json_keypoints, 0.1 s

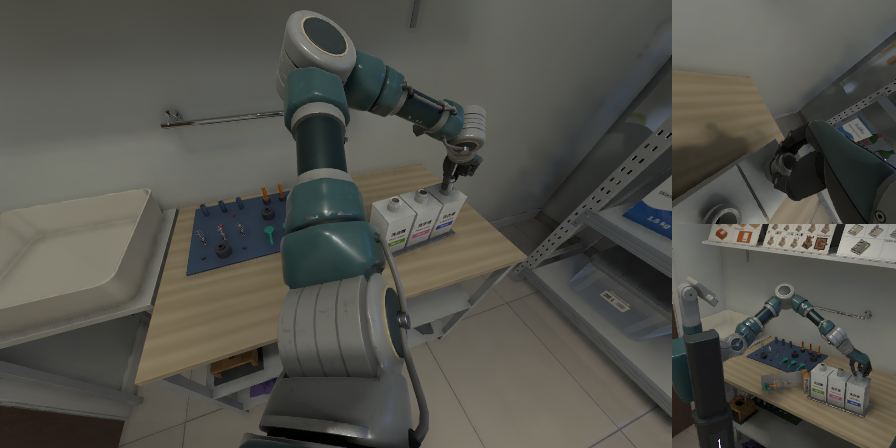R -209 -662 188, -5 -3 -100, -56 -83 5, 20, tips 14 28 124, 23 62 125, 6 64 125, -10 43 56, -22 42 51. Base. Head -84 45. Camera 57 -86 566, 7 -70 -71, -99 -10 0
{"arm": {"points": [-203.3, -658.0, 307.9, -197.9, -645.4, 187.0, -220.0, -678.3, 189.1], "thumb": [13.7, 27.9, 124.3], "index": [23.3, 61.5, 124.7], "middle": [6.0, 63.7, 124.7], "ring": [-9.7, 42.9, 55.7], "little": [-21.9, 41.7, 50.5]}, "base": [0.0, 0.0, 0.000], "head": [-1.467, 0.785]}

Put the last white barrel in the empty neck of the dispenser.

{"arm": {"points": [-202.1, -659.2, 307.9, -200.8, -652.8, 187.5, -214.5, -673.3, 188.7], "thumb": [14.8, 34.1, 123.1], "index": [23.3, 59.5, 123.6], "middle": [6.0, 60.7, 123.5], "ring": [-10.2, 42.4, 55.8], "little": [-21.4, 41.3, 50.8]}, "base": [0.1, 0.0, 0.000]}
